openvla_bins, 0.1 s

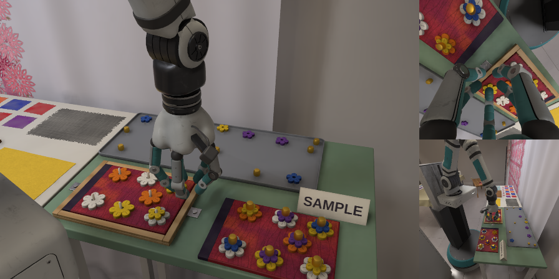R -39 75 670, 2 85 53, -87 -24 43, 30, tips 0 -23 147, 22 -7 147, 13 18 147, -13 18 146, -21 -7 146. Base. Camera 491, -3 -85 -53

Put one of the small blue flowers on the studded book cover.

146 123 134 128 130 128 50 128 128 128 128 128 128 128 128 128 128 128 128 128 128 128 128 128 128
